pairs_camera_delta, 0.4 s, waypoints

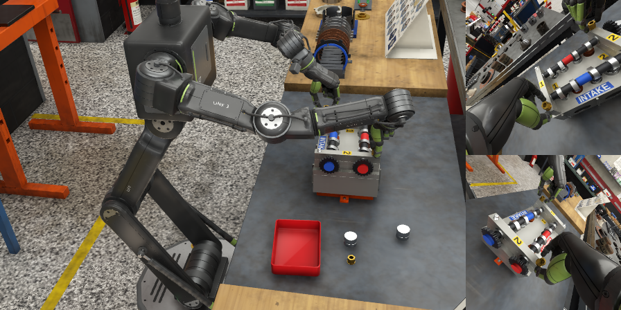R 383 -15 1478, 8 82 57, -3 -57 82, 13, tips 16 28 124, 15 68 125, 7 44 68, -10 40 60, -22 40 55. L 284 -150 1683, 7 82 57, -98 -3 17, 13, tips 15 -28 124, 15 -68 125, 7 -44 66, -10 -40 60, -21 -40 54. Base. Camera 1026, -7 -82 -57

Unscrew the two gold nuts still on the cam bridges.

R: position x=+1 y=+0 z=+0 rotation rx=+0.0 ry=+0.2 rz=+0.1 grip=+2 thumb thumb_x=+0 thumb_y=-2 thumb_z=+0 index index_x=+0 index_y=-1 index_z=+0 middle middle_x=+0 middle_y=+0 middle_z=+3 ring ring_x=+0 ring_y=+0 ring_z=+3 little little_x=+1 little_y=-1 little_z=+4 | L: position x=+2 y=+2 z=+0 rotation rx=+0.1 ry=+0.1 rz=+0.1 grip=+1 thumb thumb_x=+0 thumb_y=+2 thumb_z=+1 index index_x=-1 index_y=+0 index_z=+0 middle middle_x=+0 middle_y=+1 middle_z=+7 ring ring_x=+0 ring_y=+1 ring_z=+6 little little_x=+1 little_y=+2 little_z=+3 | base forward=+0 left=+0 turn_left=+0.0
